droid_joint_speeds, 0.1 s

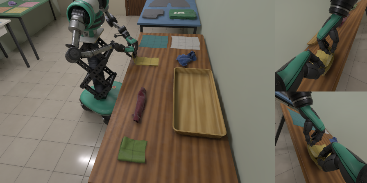R joints -5 55 -30 130 24 -35 18, 371 -112 845, 23 18 -96, 76 59 29, 0, tips 16 44 122, 21 58 125, 4 57 125, -13 54 121, -27 56 109. L joints 13 33 -53 124 3 -52 29, 370 -27 844, 22 -17 -96, -76 59 -28, 0, tips 14 -42 124, 21 -54 126, 3 -53 125, -12 -47 122, -27 -49 109. Torso joints 300. Base. Camera 644 -1497 1680, -13 74 -66, 99 14 -3

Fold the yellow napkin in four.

[0.41, -0.01, -0.09, -0.06, 0.34, -0.28, -0.10, 1.00, 0.000, 0.000, 0.000, 0.000, 0.000, 0.000, 0.000, 0.000, 0.000, 0.000, 0.000, 0.000, 0.000, 0.000, 0.000, 0.27, -0.09, 0.05, -0.07, 0.33, -0.21, -0.11, 1.00, 0.000, 0.000, 0.000, 0.000, 0.000, 0.000, 0.000, 0.000, 0.000, 0.000, 0.000, 0.000, 0.000, 0.000, 0.000, 0.000, 0.000, 0.000, 0.00]
